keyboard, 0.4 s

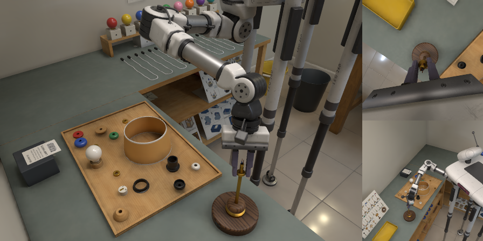R 143 562 501, -3 96 -29, -100 0 9, 23. Base. Camera 762, -2 61 79, 100 3 0

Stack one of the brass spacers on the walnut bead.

> f21 w3 k17 j2 x6
